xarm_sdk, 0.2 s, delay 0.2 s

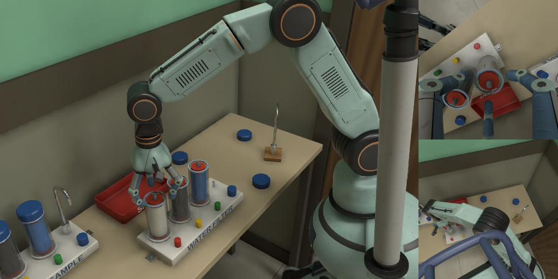R 438 213 992, 1 0 -100, 99 14 1, 70, tips 0 -43 146, 37 21 146, -37 21 146. Base. Camera 66 868 1619, 27 -80 -54, -95 -31 -2
arm.set_servo_cartesian([437.9, 212.8, 991.7, 179.6, 0.0, 98.1])
arm.set_gripper_position(417)
arm.move_thumb(0.0, -42.9, 146.2)
arm.move_index(37.5, 21.2, 146.5)
arm.move_middle(-36.8, 21.5, 146.2)
base.move(0.0, 0.0, 0.0)

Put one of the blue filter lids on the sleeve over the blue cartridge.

arm.set_servo_cartesian([438.5, 213.2, 1035.4, 179.7, 0.0, 98.2])
arm.set_gripper_position(420)
arm.move_thumb(0.0, -43.2, 146.2)
arm.move_index(38.0, 21.6, 146.5)
arm.move_middle(-37.1, 21.8, 146.2)
